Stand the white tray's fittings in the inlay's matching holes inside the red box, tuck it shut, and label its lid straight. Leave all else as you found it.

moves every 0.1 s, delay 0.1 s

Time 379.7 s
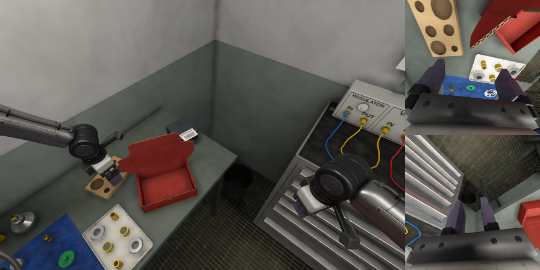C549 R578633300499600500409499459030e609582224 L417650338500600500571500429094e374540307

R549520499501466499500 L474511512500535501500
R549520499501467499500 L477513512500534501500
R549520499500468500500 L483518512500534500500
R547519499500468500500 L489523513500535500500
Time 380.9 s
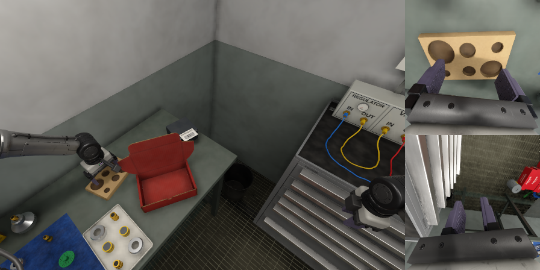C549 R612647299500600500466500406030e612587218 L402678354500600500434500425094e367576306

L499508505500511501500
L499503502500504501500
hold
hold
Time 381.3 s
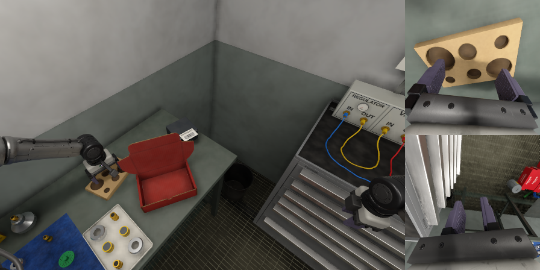C549 R612647299500600500466500406030e612587218 L401681355500600500427500432094e367580305

L500500500
L501506501
L501512502
L501516501
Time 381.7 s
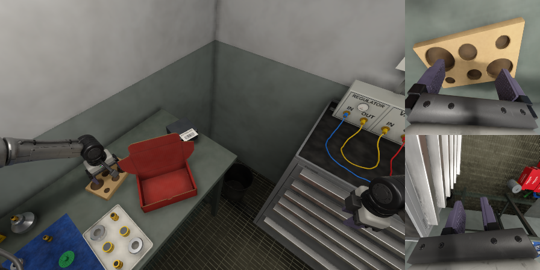C549 R612647299500600500466500406030e612587218 L401683355500600500427500432094e367583305

L500515501
L500512501
L500507501500500500496
L500504500
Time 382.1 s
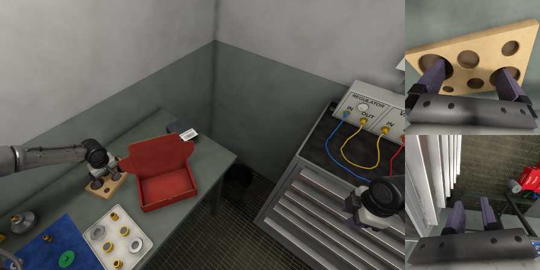C549 R612647299500600500466500406030e612587218 L401688356500600500427500432094e367589304

hold
L500501500500500500496
hold
L500500500500500500496
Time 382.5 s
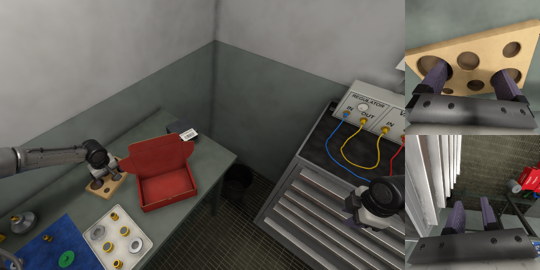C549 R612647299500600500466500406030e612587218 L401689356500600500427500432087e367590304

hold
L500500500500500500496
hold
hold
L500492500500500500496
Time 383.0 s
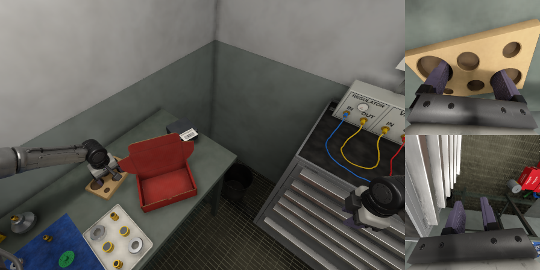C549 R612647299500600500466500406030e612587218 L401689356500600500427500432081e367590304

L500482498501499500500
L499472490501494500500
L498469477500488500500
L498474463499481500500
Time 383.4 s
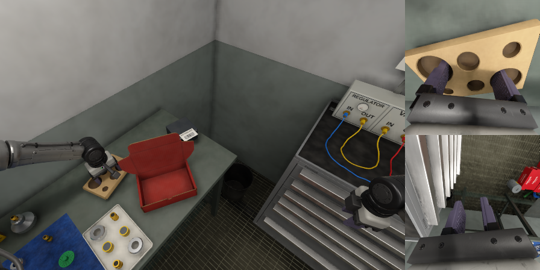C549 R612647299500600500466500406030e612587218 L401680353500600501431501427081e367573306

L498482452499475499500
R500499499 L497486446499472499500
L498487446499472500500
R500500500 L506487450499471500500
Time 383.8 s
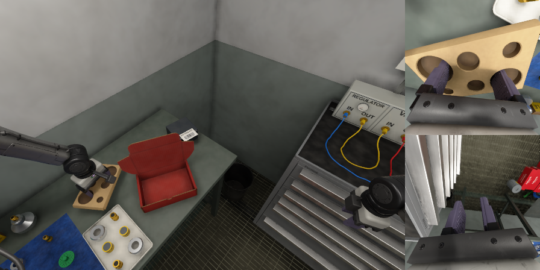C549 R612647299500600500466500406030e612587218 L400672333500600501462500408081e371552308

L515488455500470500500
L530490466500470500500
L544492478499470500500
L552493486499471500500
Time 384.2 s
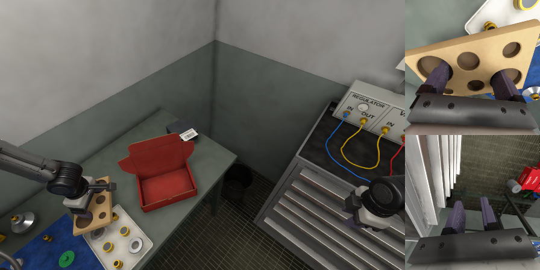C549 R612647299500600500466500406030e612587218 L409667316499600500505500400081e369552305

L553493488500472499500
L553494488501472499500
L553494488500472500500
L553494491500471500500
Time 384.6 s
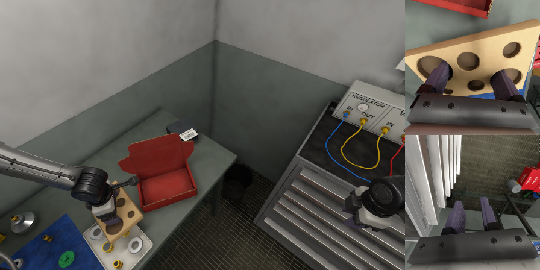C549 R612647299500600500466500406030e612587218 L432664310500600500545500411081e367573306

L552495496500470500500
L544501512500470500500
L535506530500469500500
L527509543500470500500
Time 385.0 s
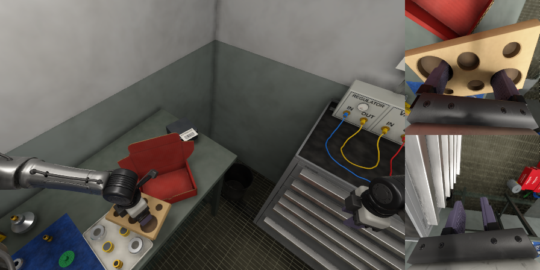C549 R612647299500600500466500406030e612587218 L453664312500600500579500439081e375601307

L522510548500472500500
L520510548501473500500
L518510545501475500500
L514509536501480500500
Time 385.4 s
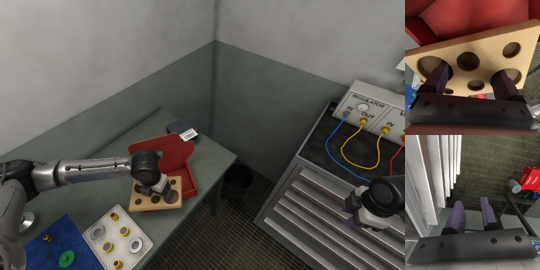C549 R612647299500600500466500406030e612587218 L462668332500600499597500477081e386614310

L509506524501487500500
L504503512501494500500
hold
L499500501500500500500
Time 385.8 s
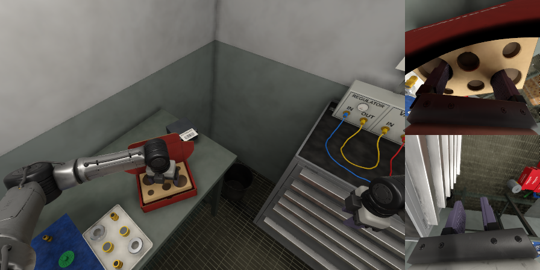C549 R612647299500600500466500406030e612587218 L466670341500600500600500494081e391618311

hold
L499501500500500500490
L498505503
L497510505
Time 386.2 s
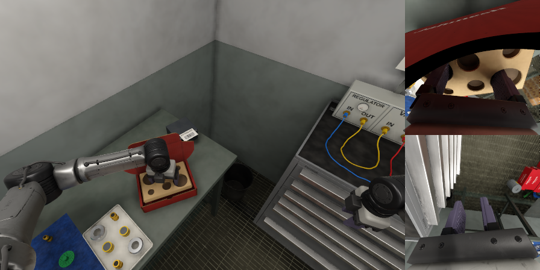C549 R612647299500600500466500406030e612587218 L466670341500600500600500494081e390618310

L498517505
L499523502
L500526501
L500526500
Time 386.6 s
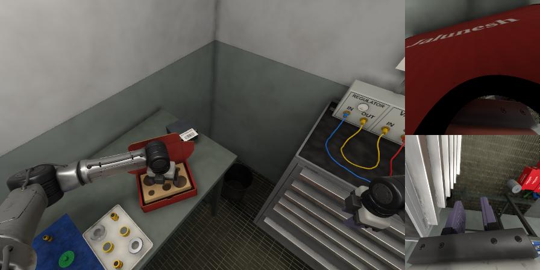C549 R612647299500600500466500406030e612587218 L465678343500600500600500494080e392621309

L500521500
L500516500
L500510500
L500505500500500500514
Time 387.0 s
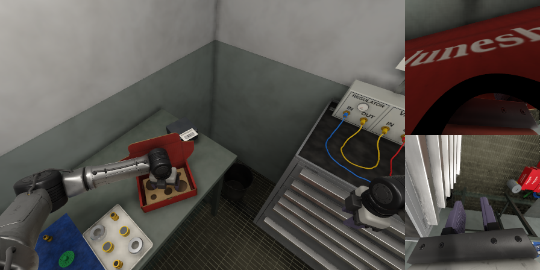C549 R612647299500600500466500406030e612587218 L465687343500600500600500494080e393624307

hold
L500501501
hold
L500500500
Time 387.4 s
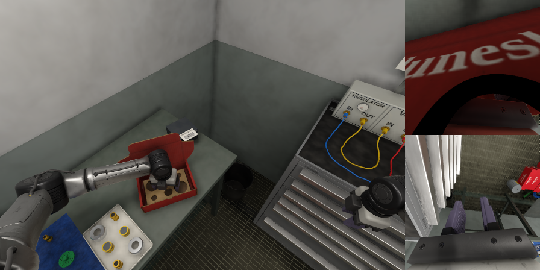C549 R612647299500600500466500406030e612587218 L465688343500600500600500494083e394624307

hold
hold
hold
hold
L500492500
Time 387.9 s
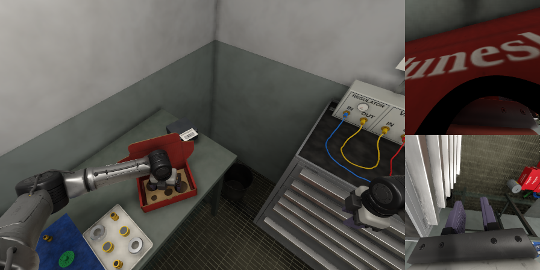C549 R612647299500600500466500406030e612587218 L465688343500600500600500494094e394624307

L500482500
L500469501
L500460500
L500465500
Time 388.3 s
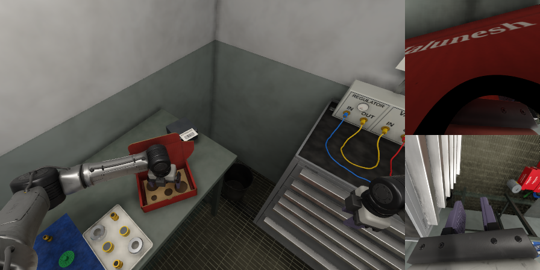C549 R612647299500600500466500406030e612587218 L465676343500600500600500494094e391620309

L499477500
L500489499
hold
hold
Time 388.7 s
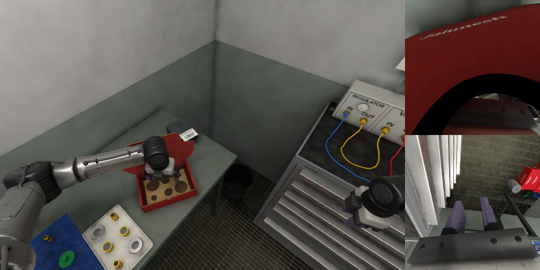C549 R612647299500600500466500406030e612587218 L465669343500600500600500494094e390617311

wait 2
L502500500 B500500501
L503500500 B500500503
L505500500500501500500 B500501504
L506500500 B500501505
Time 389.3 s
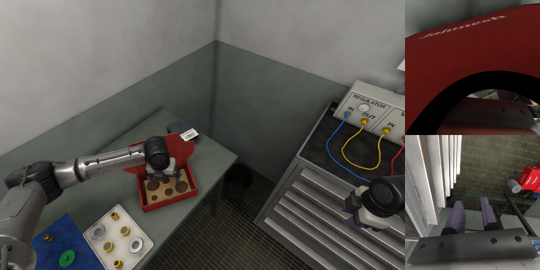C549 R612647299500600500466500406030e612587218 L466669343500600500600500493094e391618311

L507500501500502500500 B500501507
L509500500 B500501508
L511500500500502500500 B500501509
L511500500500502500500 B500501511
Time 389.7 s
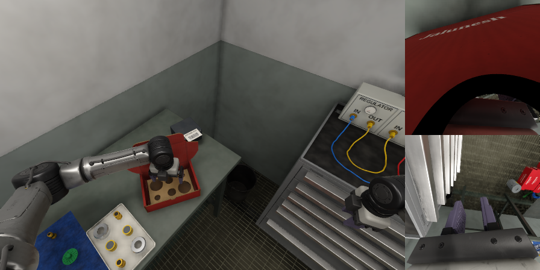C549 R612647299500600500466500406030e612587218 L470669343500600500600500491094e395620312

L513500499500502500500 B500501512
L514500499500503500500 B500502513
L516500499500503500500e513503505 B500502514
L517500499500503500500 B501502515
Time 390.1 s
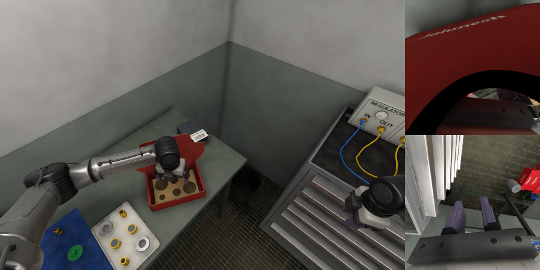C549 R612647299500600500466500406030e612587218 L476670343500600500599500487094e400622313

L518500499500503500500 B501502516
L519500498500504500500 B500502518
L519500497500504500500 B500502519
L520500497500504500500 B500502519
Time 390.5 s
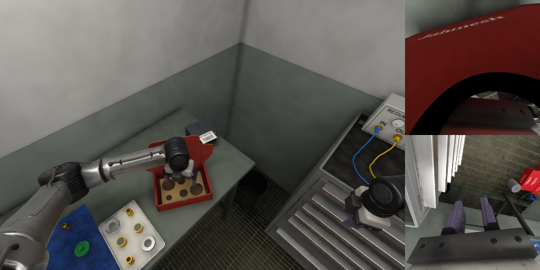C549 R612647299500600500466500406030e612587218 L484669342500600500598500481094e407624315

L522500498500504500500 B500503520
L523500497500504500500 B501503521
L523500496500504500500 B501503522
L524499496500504500500 B500503522
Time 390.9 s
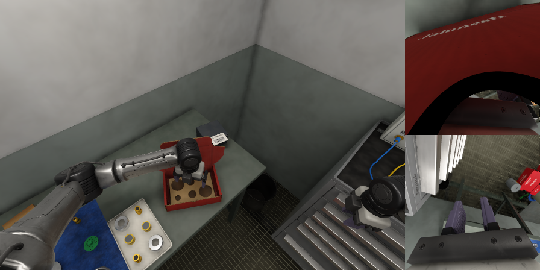C549 R612647299500600500466500406030e612587218 L494669341500600500597500476094e416627316

L524500494500505500500 B500503522
L524501493500505500500 B501502523
L526500493500505499500 B501502524
L527499493500505499500 B501503525
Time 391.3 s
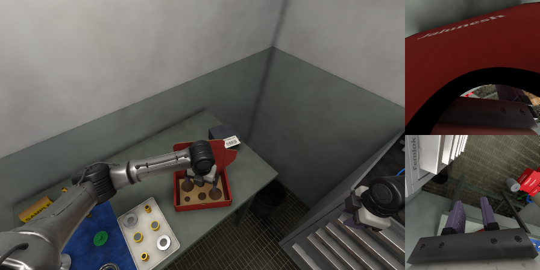C549 R612647299500600500466500406030e612587218 L505669338500600499595500469094e426629317

L524500492500505500500 B501504525
L524500492501505500500 B501503525
L525500492500505500500 B501503525
L527501490500505500500 B501503525
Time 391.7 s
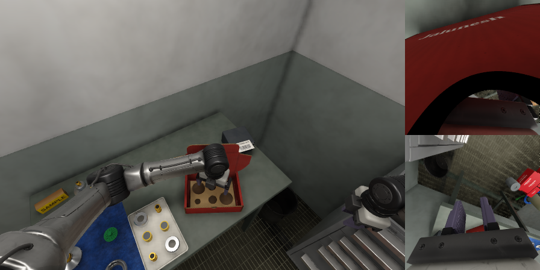C549 R612647299500600500466500406030e612587218 L515670334500600500592500461094e436631317

L525500490500505500500 B501503525
L524500490500505500500 B501503525
L524500489500505500500 B502503525
L524499488500505500500 B502503524
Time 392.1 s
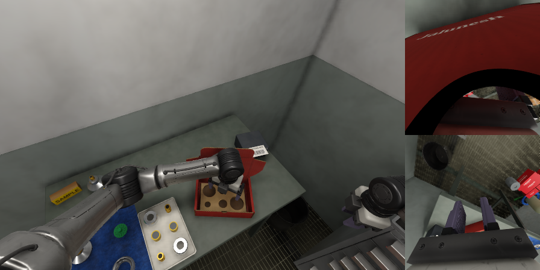C549 R612647299500600500466500406030e612587218 L526670330500600500589500455094e446631316

L524499489500505500500 B501503524
L522500488500505500500 B501503524
L521501488500505500500 B501502524
L521500488500505500500 B502502523
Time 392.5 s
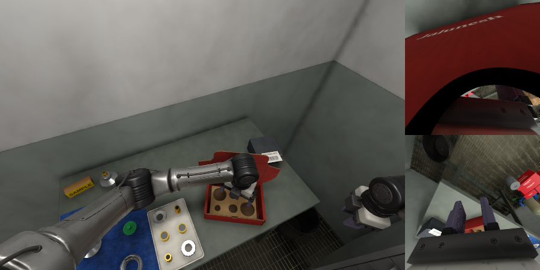C549 R612647299500600500466500406030e612587218 L536670325499600500585500448094e456631314

L521500487500504500500 B502502522
L520499488500504499500 B501503522
L518500488500504500500 B501503522
L516501488500504500500e516496498 B502502521
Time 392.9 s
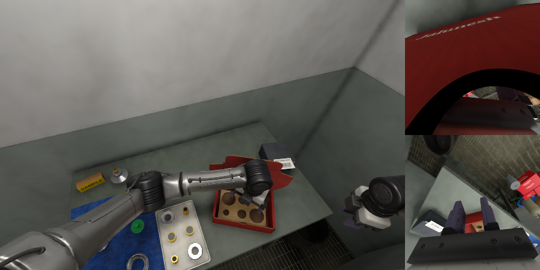C549 R612647299500600500466500406030e612587218 L544670320500600500582500443094e464631312

L518500489500504500500 B502502519
L517499489500504500500 B501502518
L514500488500504500500 B501502518
L513500489500503500500 B501501517
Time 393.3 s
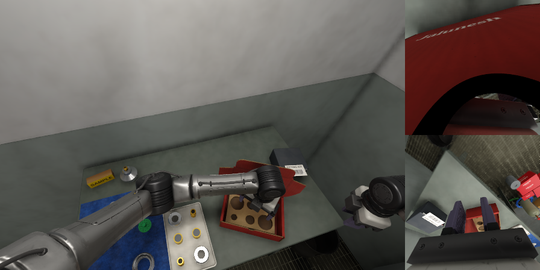C549 R612647299500600500466500406030e612587218 L551669315500600500578500438094e470629310

L514500490500503500500 B501501516
L513500491500503500500 B501502514
L510500491500503500500 B501502513
L508500492500502500500 B501501512
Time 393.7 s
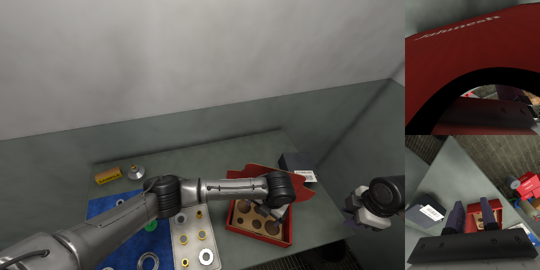C549 R612647299500600500466500406030e612587218 L557669311499600500576500435094e475629308

L509500492500502499500 B501501511
L509500492500502499500 B501501510
L505500495500502500500 B501501508
L505500496 B500501507
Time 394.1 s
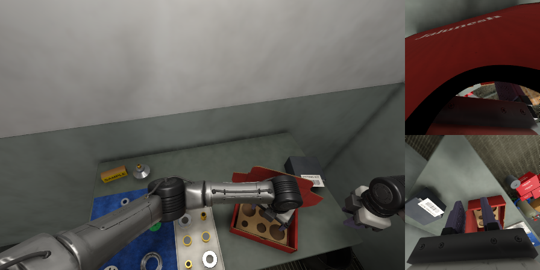C549 R612647299500600500466500406030e612587218 L560669308500600500574500432094e478629306

L505500496500501500500 B500500506
L503500496500501500500 B501500505
L503500498
L501500499 B500500501
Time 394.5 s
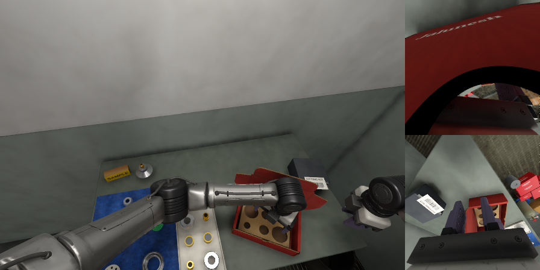C549 R612647299500600500466500406030e612587218 L561669306500600500573500431094e480628305

hold
hold
hold
hold
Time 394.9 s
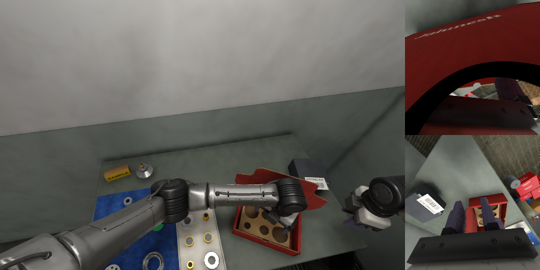C549 R612647299500600500466500406030e612587218 L561669306500600500573500431094e480628305

L494500497500499500477
L486500492501497500500
L474501485502494499500
L464501480502492498500
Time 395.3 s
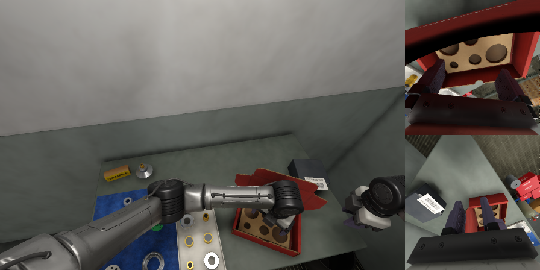C549 R612647299500600500466500406030e612587218 L556669303501600501576500435094e474632305

L458501477502491499500
L457501476502490499500
L457504475502490499500
L457507475502490499500
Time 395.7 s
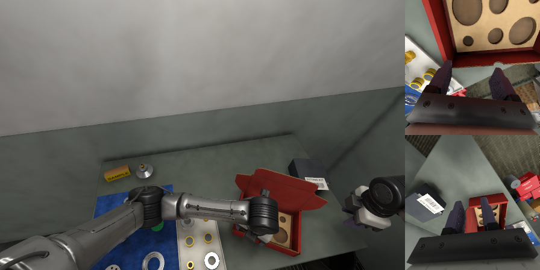C549 R612647299500600500466500406030e612587218 L537670292503600505584500446071e457641304

L457510475502490499500e462514492
L457511476503490499500
L459512477503490499500
L463512478502491499500
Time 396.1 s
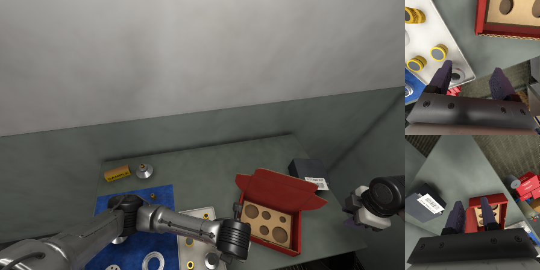C549 R612647299500600500466500406030e612587218 L519675282504599510592500460071e441647299

L472509483501494499500
L482505490501496500500
L492502496
L498501499500499500500
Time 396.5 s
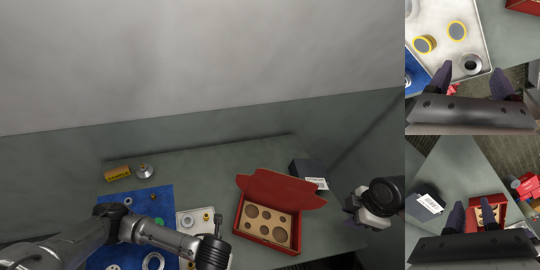C549 R612647299500600500466500406030e612587218 L510677277504599512594500466071e433649296

hold
hold
L500505501500500500492
L499510501
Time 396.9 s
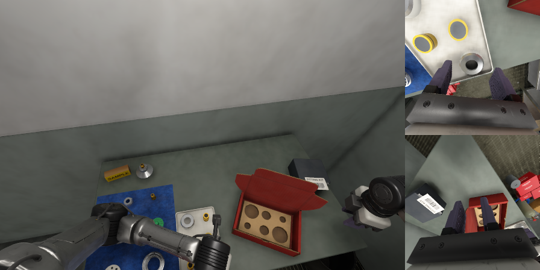C549 R612647299500600500466500406030e612587218 L510678277504599512594500467071e432649296

L499515500
L499517500
L500513499
L500507499500500500476
